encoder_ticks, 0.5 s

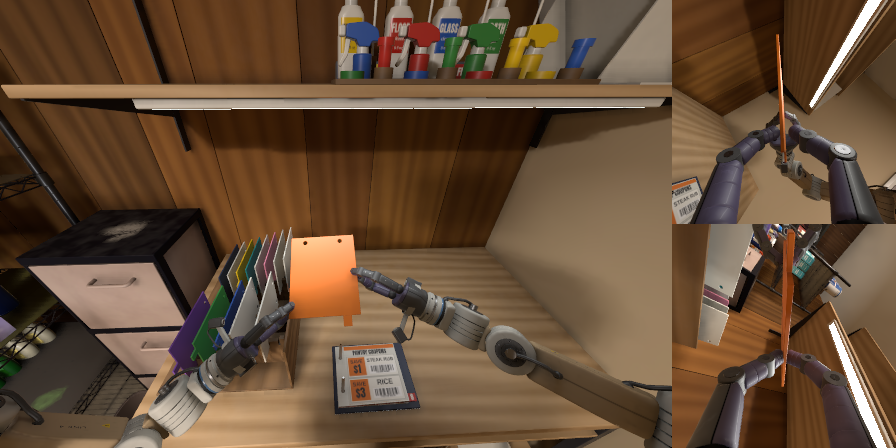R joints 35 41 -61 98 4 25 24, 459 -60 1151, 40 89 23, -51 1 86, 0, tips 0 -6 145, 0 7 145. L joints 50 40 -117 98 66 18 -148, 401 82 1113, 53 -77 36, -53 4 85, 9, tips 0 13 146, 0 -12 146. Torso joints 611. Base. Head -2 32. Camera 106 -3 1502, 85 -3 -53, -3 -100 0
2450,2513,1354,3165,2094,2335,2321,0,0,-6,145,0,7,145,2613,2498,717,3168,2796,2254,361,9,0,13,146,0,-12,146,611,0,0,2048,2026,2412

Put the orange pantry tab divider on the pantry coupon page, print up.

2449,2513,1354,3165,2095,2337,2318,0,0,19,129,0,-31,118,2617,2528,712,3179,2793,2266,368,12,0,15,146,0,-14,146,611,0,0,2048,2027,2413
